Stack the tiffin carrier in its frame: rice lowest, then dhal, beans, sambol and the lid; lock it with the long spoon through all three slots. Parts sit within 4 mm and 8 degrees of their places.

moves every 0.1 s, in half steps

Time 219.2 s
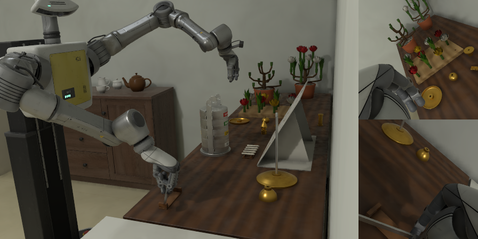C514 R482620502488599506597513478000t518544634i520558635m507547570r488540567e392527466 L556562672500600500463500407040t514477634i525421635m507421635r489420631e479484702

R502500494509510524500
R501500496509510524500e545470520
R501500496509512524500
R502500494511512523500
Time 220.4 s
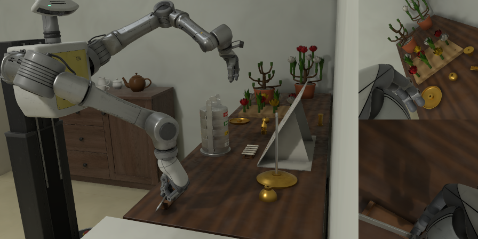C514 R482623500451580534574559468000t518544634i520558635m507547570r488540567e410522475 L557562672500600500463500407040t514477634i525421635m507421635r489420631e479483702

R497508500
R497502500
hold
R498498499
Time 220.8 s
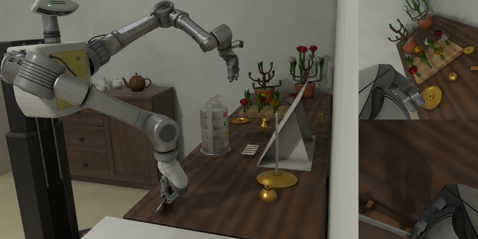C514 R481624500451581534574559468000t518544634i520558635m507547570r488540567e410523475 L557562672500600500463500407040t514477634i525421635m507421635r489420631e479483702

R498498499500502500500
R497498500499504502500
R497498500496506502500
R497498500493508502500
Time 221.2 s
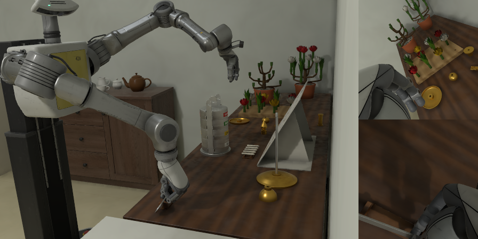C514 R481624500452581534572559464000t518544634i520558635m507547570r488540567e411523475 L557562672500600500463500407040t514477634i525421635m507421635r489420631e479483702

R497498500492508504500e515494511
R497498500494508505500
R499498502495508504500
R497498500495508504500
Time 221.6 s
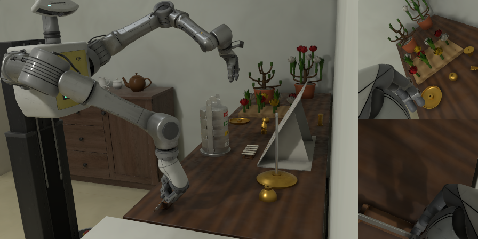C514 R481624500451581533568559457000t518544634i520558635m507547570r488540567e412522476 L557562672500600500463500407040t514477634i525421635m507421635r489420631e479483702

R497498500495506504500 L497498500
hold
hold
hold
Rt502507497i501493497r500499501
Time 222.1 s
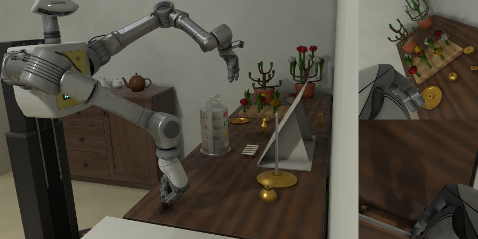C514 R481624500451580533566559454000t518544634i520558635m507547570r488540567e413521477 L557562672500600500463500407040t514477634i525421635m507421635r489420631e479483702

Rt500499500i500499500r500501500
R497498500i500501500r500501500
hold
Rt500499500i500501500r500499500
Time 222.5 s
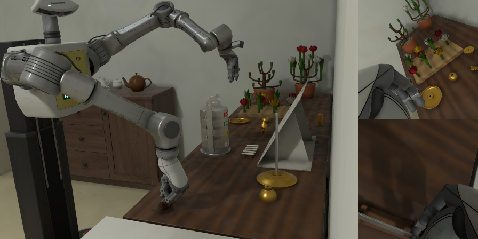C514 R481624500451580533566559455000t517543634i520560635m507547570r488541567e413521477 L557562672500600500463500407040t514477634i525421635m507421635r489420631e479483702

hold
Rt499495500i499504500m500500501
Rt498491500i498509500m500500505r500502502
Rt499491500i498509500m500500507r501503503
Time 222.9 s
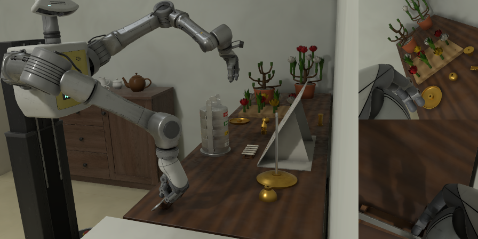C514 R481624500451580533566559455002t516538634i519564635m507547572r488540567e413521477 L557562672500600500463500407040t514477634i525421635m507421635r489420631e479483702

Ri498506500m500500503r501503503
Rt499497500m500500502
Rm500500502r500501501
Rr500500501
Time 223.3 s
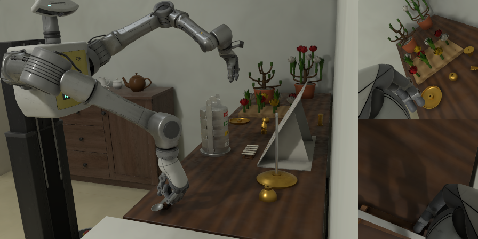C514 R481624500451580533566559455011t515532634i517570635m507547577r489543571e413521477 L557562672500600500463500407040t514477634i525421635m507421635r489420631e479483702

Rm499500502
Rm499500502
Rm500500502
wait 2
R497498500493498492500t499496500i499504500
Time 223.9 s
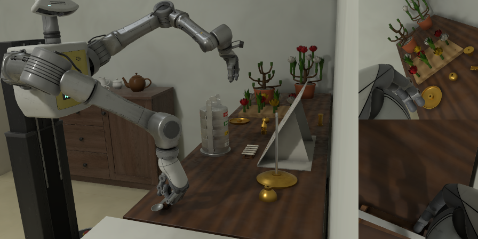C514 R481624500451581532567559454011t515531634i517571635m507547580r489543571e413521477 L557562672500600500463500407040t514477634i525421635m507421635r489420631e479483702

R494496501489496485500t499494500i499505500
R493494502488492479500
R493496502487492478500i500502500
R495498504487492478500
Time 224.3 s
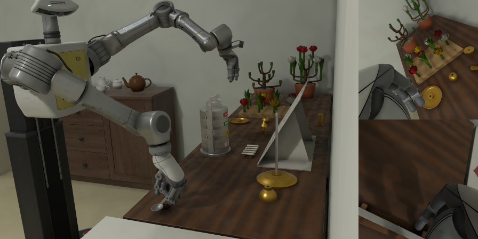C514 R481624500463590521577543453019t515526634i516575636m507547580r489543571e409519474 L556562672500600500463500407040t514477634i525421635m507421635r489420631e479483702

R494498501488492476500e479504487
R494498501489492475500
R493498502489492475500
R493498502488490476500
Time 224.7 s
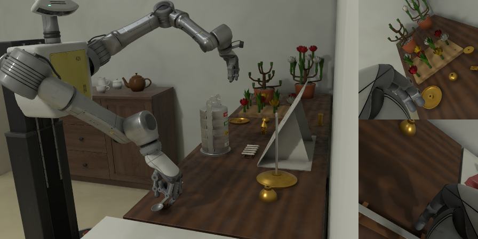C514 R481624500479597510586523455019t514526634i516576636m507547580r489543571e402521470 L557562672500600500463500407040t514477634i525421635m507421635r489420631e479483702

R493498500488492476500
R494498501489492475500
R494498501491492476500
R494506501494494481500
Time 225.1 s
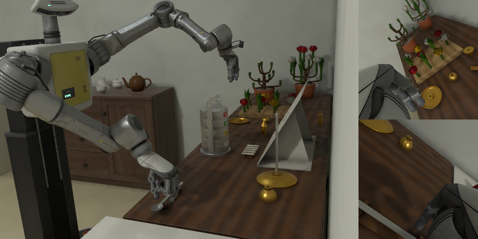C514 R481624500496600501591504459019t514526634i516576636m507547580r489543571e395527467 L557562672500600500463500407040t514477634i525421635m507421635r489420631e479483702

R494512501497496488500
R497514500
R500514500
R500516500e509512504
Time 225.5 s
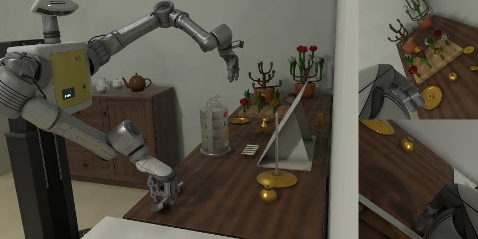C514 R481627500500600500592500461019t514526634i516576636m507547580r489543571e393531466 L557562672500600500463500407040t514477634i525421635m507421635r489420631e479483702

R497514500e509510504
R497508500e508504503
hold
hold
